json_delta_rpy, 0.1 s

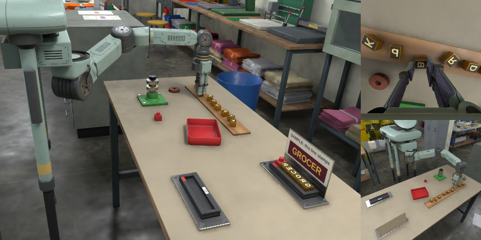R 815 193 43, 0 0 -100, 18 -98 0, 28. Base. Camera 163 -1234 612, 33 84 -42, 94 -34 5

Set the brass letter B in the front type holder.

{"arm": {"position": {"x": 0.1, "y": 0.0, "z": 2.9}, "grip": 0.15}}
